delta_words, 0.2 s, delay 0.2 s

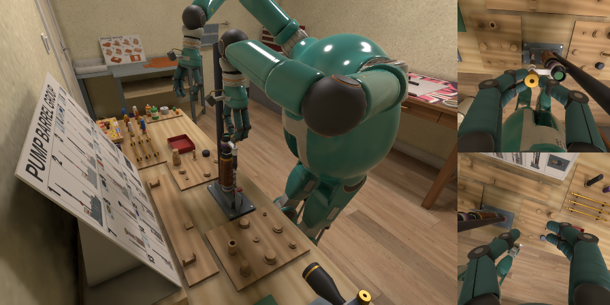R -149 283 814, -17 96 -20, -75 0 66, 42, tips 0 -31 145, 12 28 146, -12 28 146. L 12 333 614, 0 100 -1, -48 0 88, 16, tips 0 16 145, 12 -17 147, -12 -17 146. Base. Camera 617, -1 54 84, 100 1 0

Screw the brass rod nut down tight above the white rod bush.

R right 0 open 3t500499500i500502500m500502500 L down 3 tipaway 0 close 15t500489496i500510497m500508497 B500500500
